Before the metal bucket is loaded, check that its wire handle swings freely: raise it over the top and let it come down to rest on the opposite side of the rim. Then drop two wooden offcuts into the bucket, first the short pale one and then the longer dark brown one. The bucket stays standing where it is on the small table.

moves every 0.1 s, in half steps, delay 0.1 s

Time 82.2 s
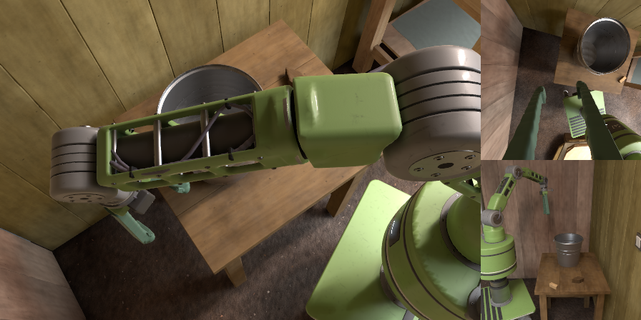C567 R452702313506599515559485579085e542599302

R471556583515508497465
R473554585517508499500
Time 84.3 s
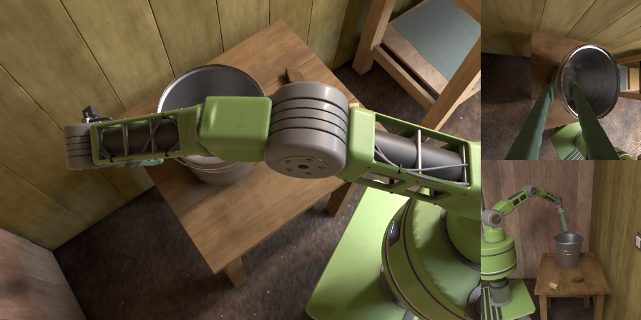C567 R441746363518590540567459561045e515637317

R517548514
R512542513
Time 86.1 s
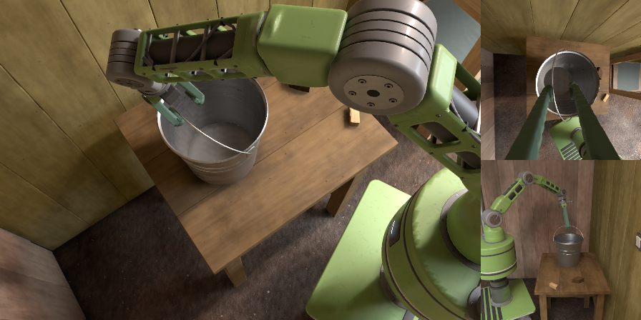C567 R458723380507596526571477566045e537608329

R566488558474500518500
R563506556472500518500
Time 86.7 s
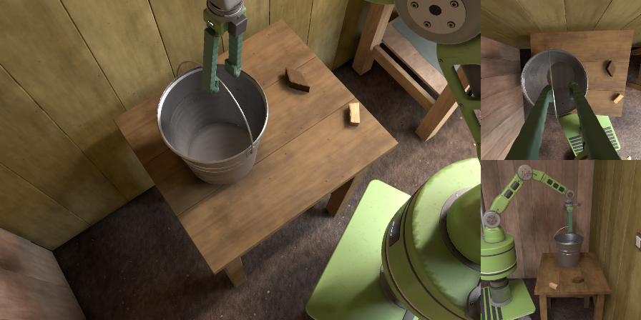C567 R479724398486599495573514567045e557600347

R546556542474498518500
R540556536480498514500
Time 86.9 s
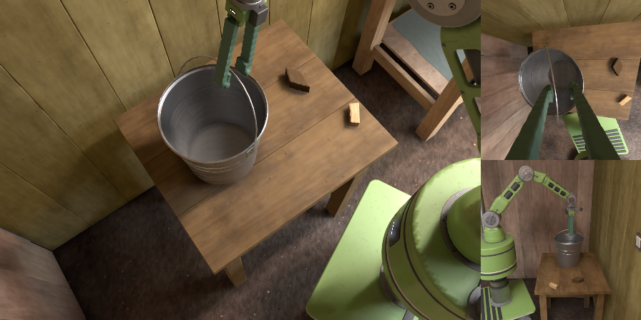C567 R484729403479596485571526565045e560602355

R532552527485500511500
R521550518492500506500
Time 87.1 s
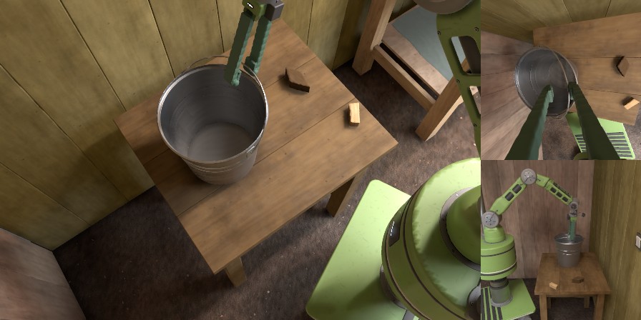C567 R489736407473593476569536563045e562607363

R512548513497500503500
R509546508
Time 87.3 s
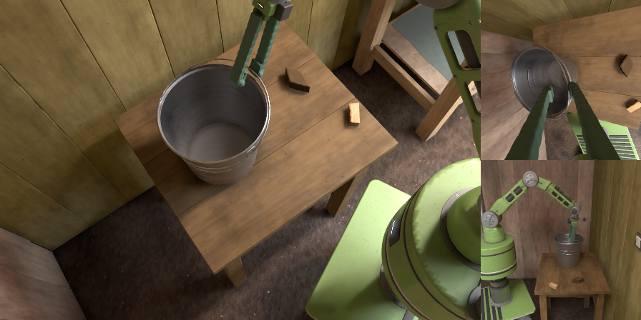C567 R491741409470591472568541562045e563611368

R509542505
R508534506
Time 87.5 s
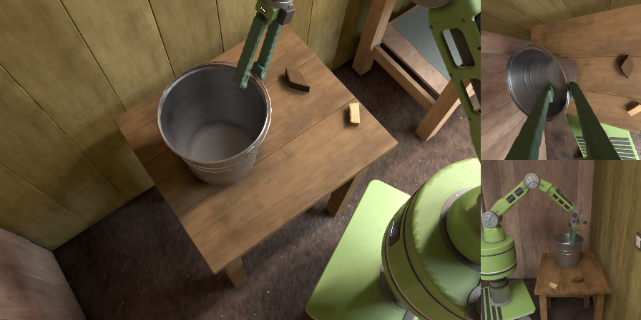C567 R492745410470591472567541561045e562613370

R508526506
R505512504
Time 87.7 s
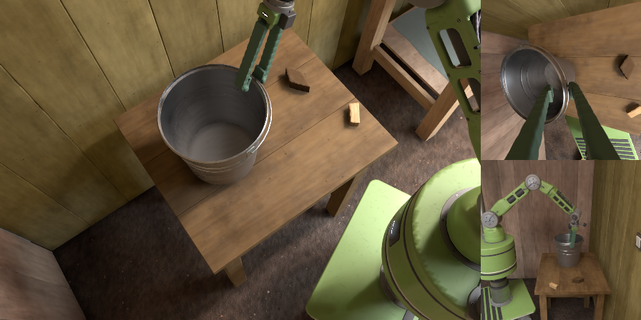C567 R493750411470591472568541561045e562615372

hold
hold
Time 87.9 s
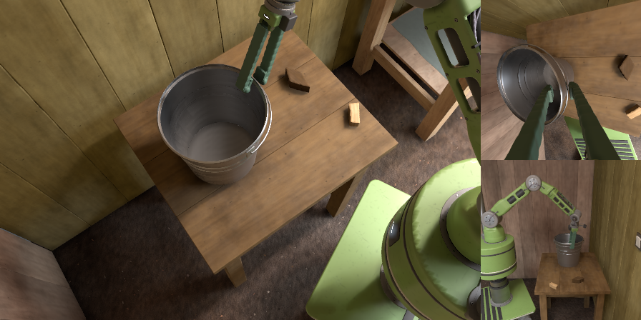C567 R494752412470591472567541561045e562616372

R508478509
R518452516500500500517
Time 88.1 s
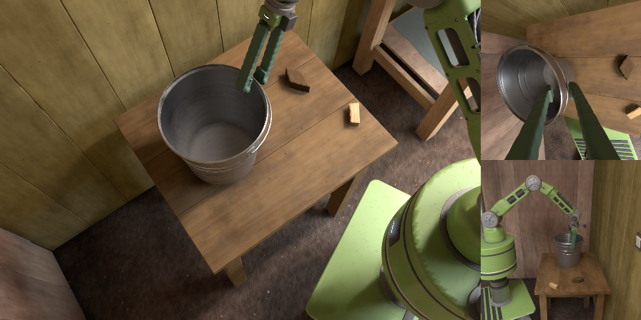C567 R494752412470591473568541561045e562616372

R532432512501504498500
R543430505501508496500
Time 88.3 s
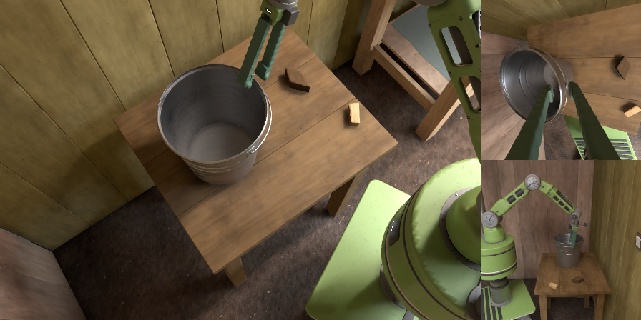C567 R496747413470591473568541561045e564614371

R567456502502514491500
R592496502502518488500
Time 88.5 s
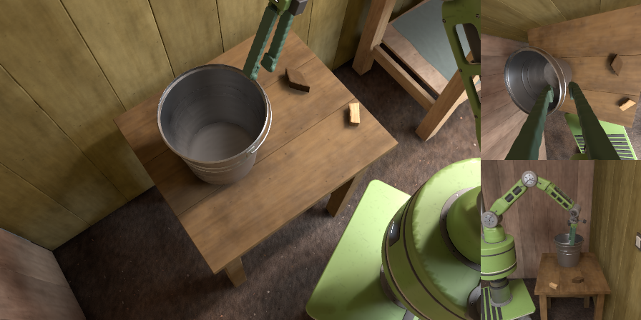C567 R500739414470592474570540560045e568608368

R598528502502522488500
R594548504503524487500
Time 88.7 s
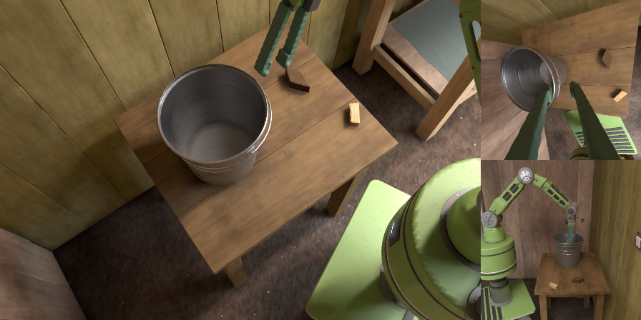C567 R510738414472593478576536555056e573603366

R587562503504524485500
R581568503506524484500
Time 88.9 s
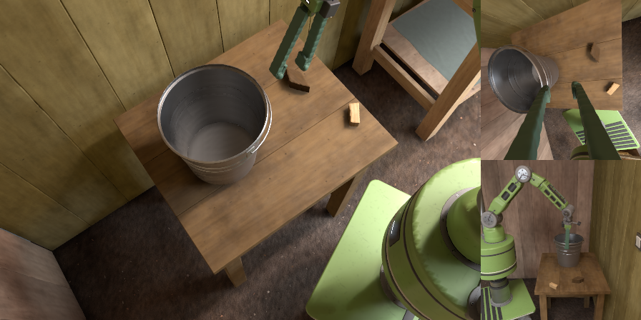C567 R521743415473595481582532548062e577601366

R581570503506524484500
R580572502506524484500
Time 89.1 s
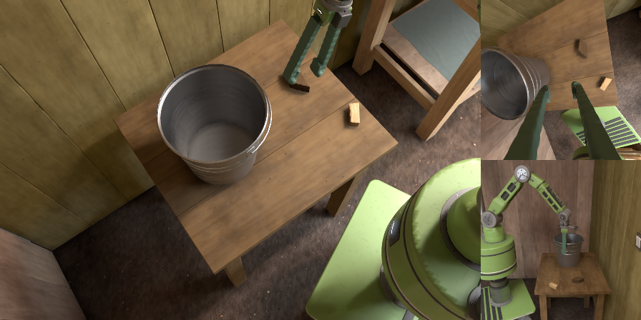C567 R530751415477596485587527540062e579602367

R578574504506526484500
R576576504504526485500
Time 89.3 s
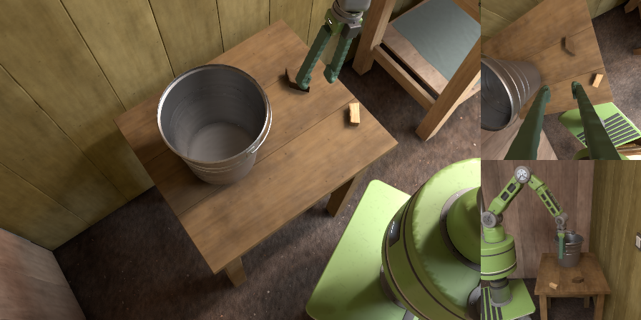C567 R537756415480597488591523534062e580603369

R577576502504526485500
R577576502506524484500
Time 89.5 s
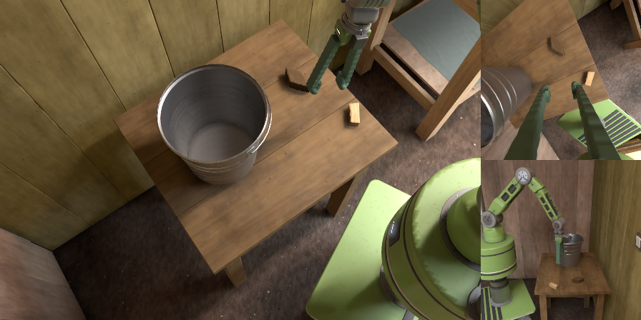C567 R545765416484598492595518525062e581605372

R574576502506524484500
R570578501504524485500
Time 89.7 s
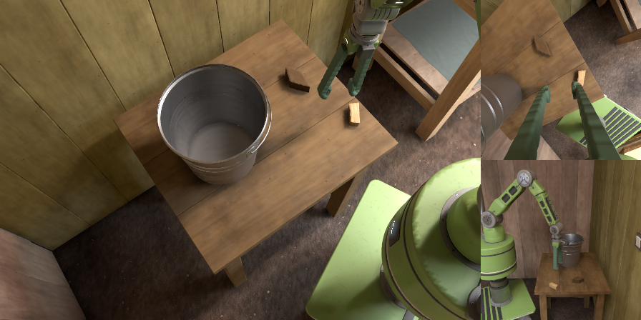C567 R556775416489599495598511514062e582609376

R564580502506522487500
R556578503505518488500
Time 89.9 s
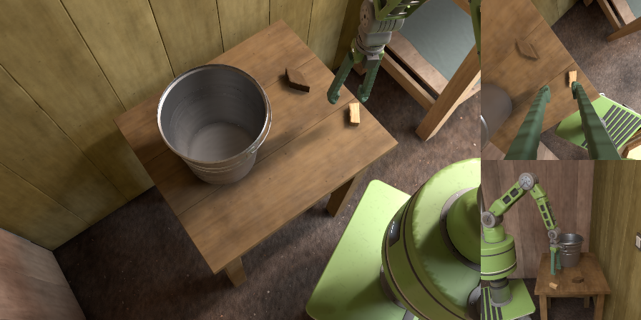C567 R564784416494600497600506505062e582614381

R534564500504512493500
R517548501502506494500
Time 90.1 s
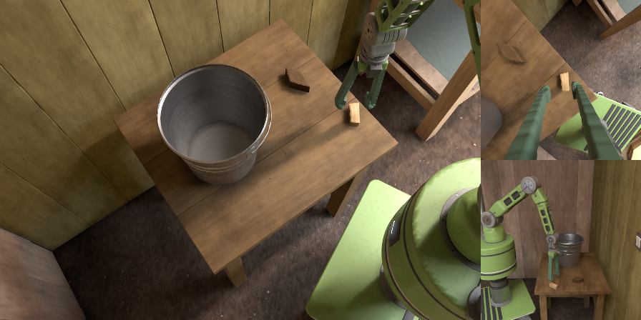C567 R570793416498600499600502497062e582620385

R506524500
R500506500
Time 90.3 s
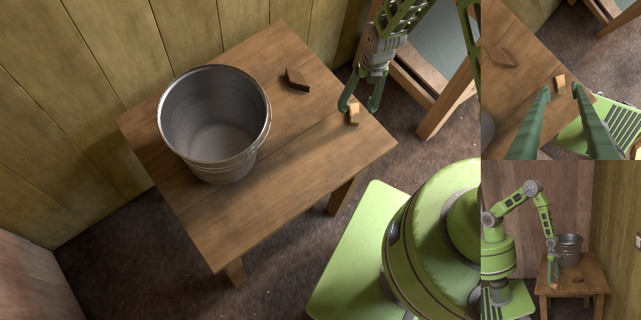C567 R572799417500600499600500495062e582624388

hold
R501500498
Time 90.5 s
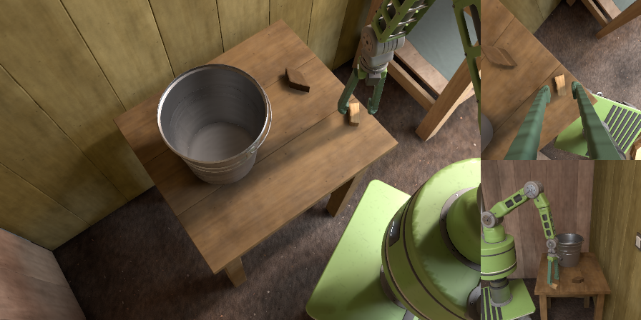C567 R572799417500600500600500495062e581625388

R500504500
R500516500
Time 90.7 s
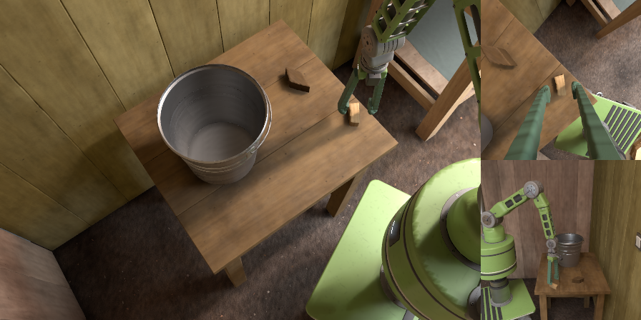C567 R572799416500600500600500495062e581625388

R500530500502498501500
R499538502
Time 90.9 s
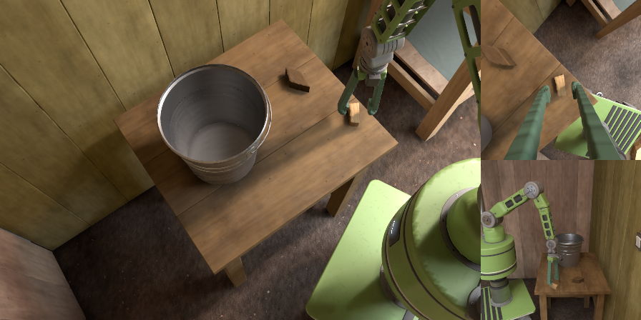C567 R572801416500600500600500495062e581626389

R500538500500498500475
R500534500
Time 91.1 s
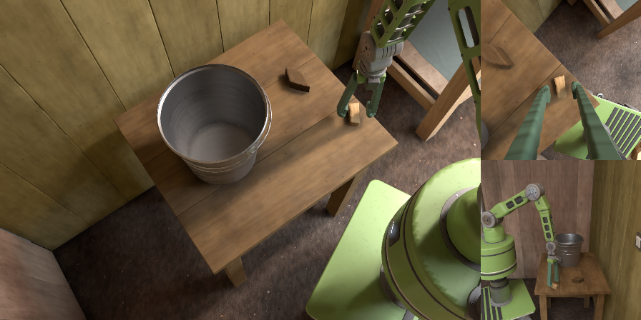C567 R572805416500600500600500496062e580630391

R500528500
R500514500
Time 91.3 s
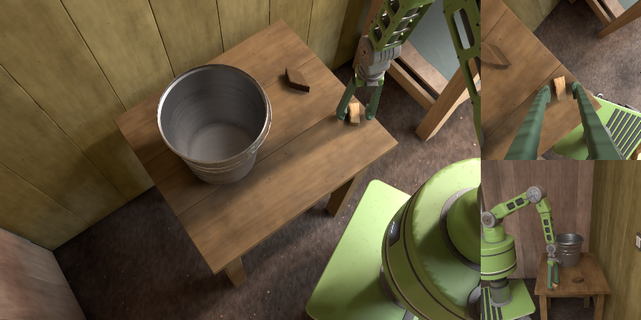C567 R572808416500600500600500496062e580633393

R500504500
hold
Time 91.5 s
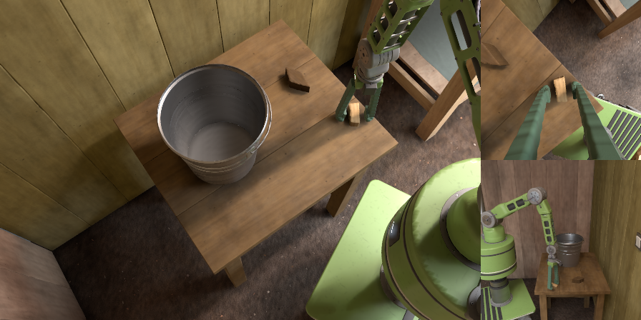C567 R572811416500600500600500496060e580635394

R500500500500500500460
R500500500500500500460
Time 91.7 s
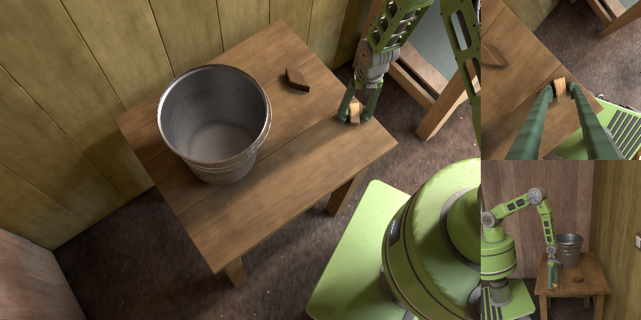C567 R572811417500600500600500496044e580635394

R500500500500500500465
hold
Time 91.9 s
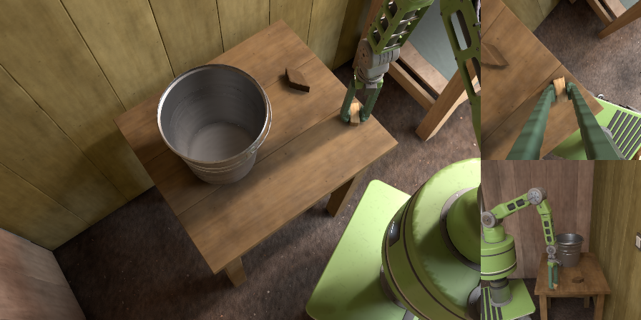C567 R572811417500600500600500496031e580635394

hold
hold
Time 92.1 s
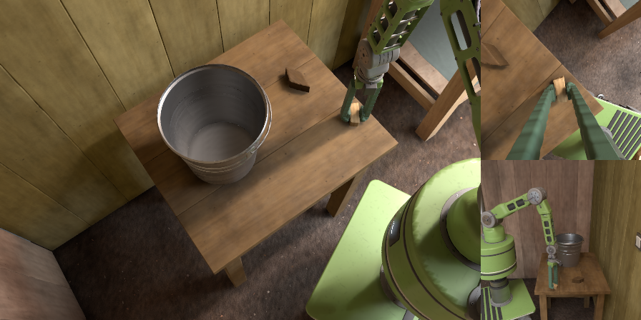C567 R572811417500600500600500496030e580635394

hold
hold
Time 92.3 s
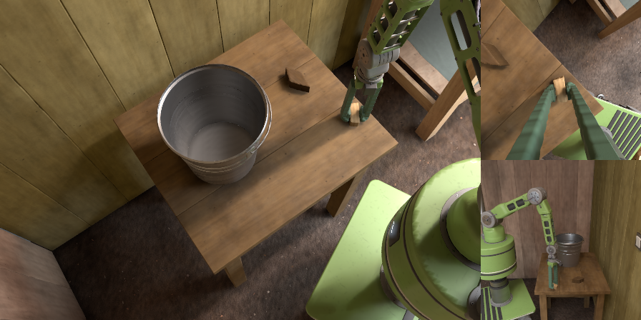C567 R572811417500600500600500496030e580635394

R493472496
R483444496
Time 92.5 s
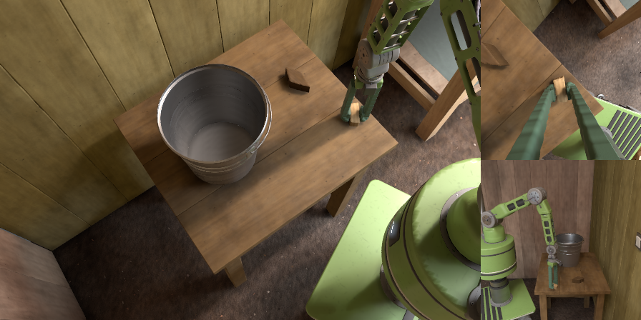C567 R572811417500600500600500496029e580635394

R467422490
R452412485500498500500
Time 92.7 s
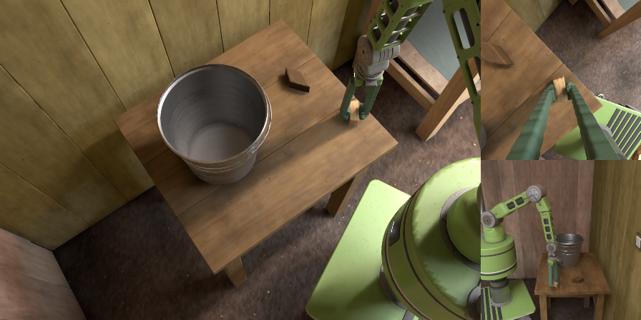C567 R570805416500600501600500496029e579629390

R443408483
R440410481497496500500
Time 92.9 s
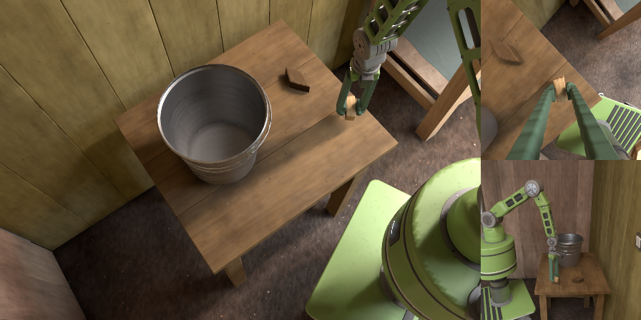C567 R567798415500600501600500496029e577621384

R439412479
R436414477497498500500
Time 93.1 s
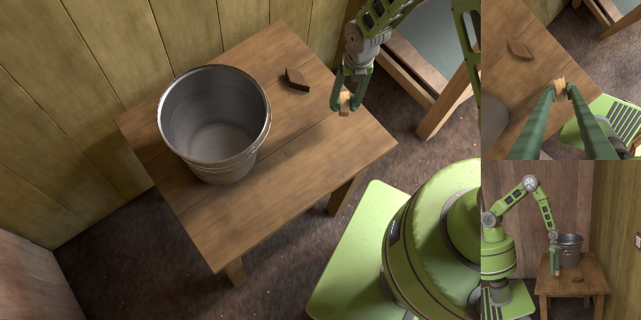C567 R559785413500600501600500498029e575614377

R433416477499498502500
R433416477499496502500
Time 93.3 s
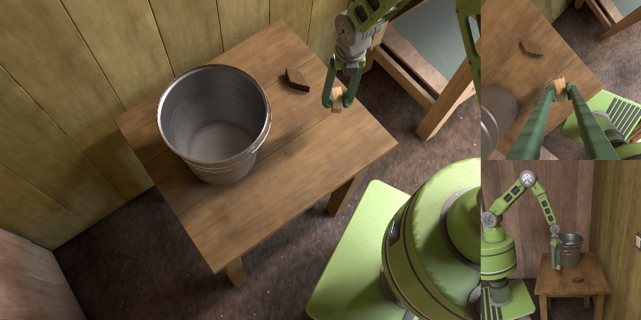C567 R552775410500600501600500499029e573607370

R433418477
R430418477499496502500
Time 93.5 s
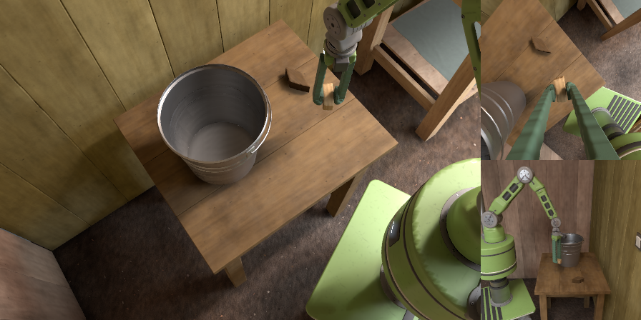C567 R544766407500600501600500500029e572602363

R427420478
R427424475497498500500
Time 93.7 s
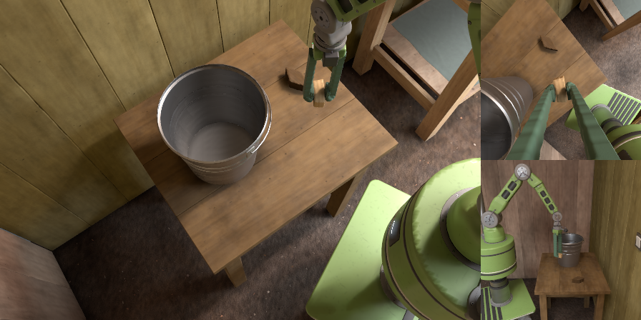C567 R536757405500600501600500502029e571597356

R421430475499496502500
R417434474499496502500
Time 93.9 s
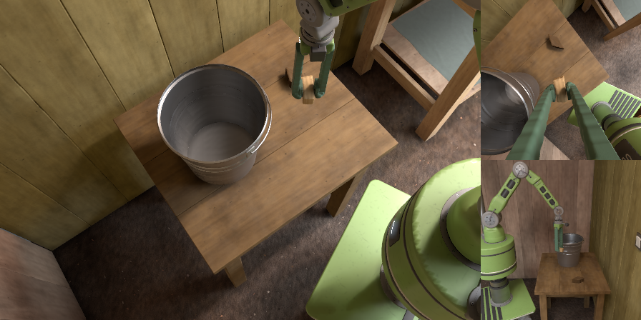C567 R528748402500600501600500502029e570595351

R411442472
R405456472499498502500
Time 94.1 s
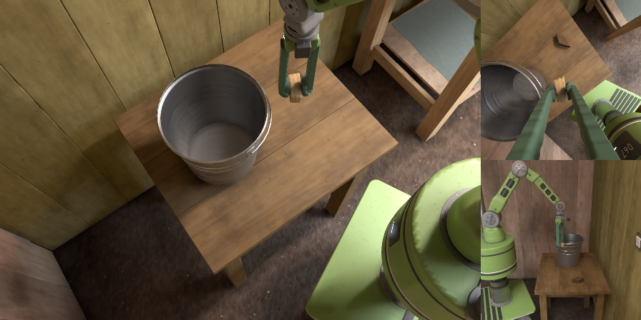C567 R519741399500600501600500504029e568593347

R399482477499496502500
R397508479499496502500
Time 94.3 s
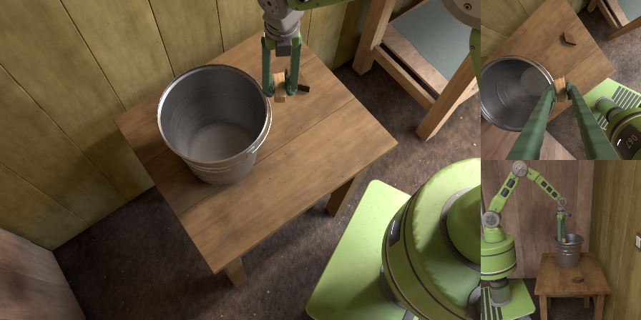C567 R509735396500600501600500505029e565594344

R405540485500496503500
R417564490500496503500
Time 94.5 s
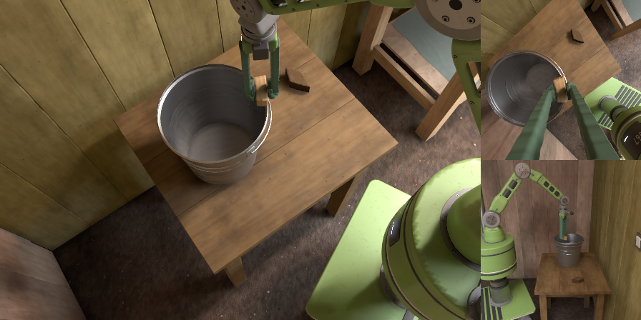C567 R497736393501600500600499506029e558598344

R432582497
R442594501500498503500
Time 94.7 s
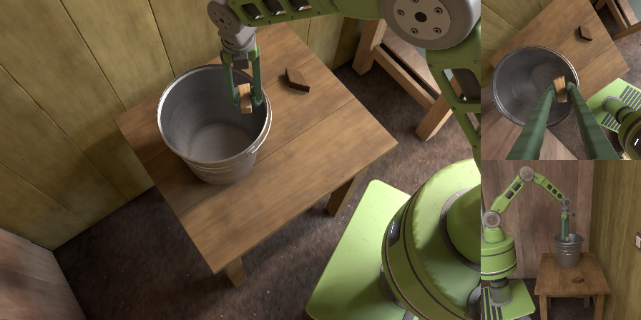C567 R488743392501600500600499508029e551604346

R455602501500496503500
R462606502502496504500
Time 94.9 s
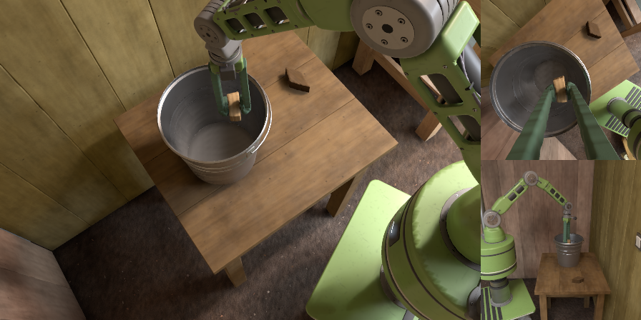C567 R481753392502600500600498508029e544612349

R471608504
R475608505500498503500
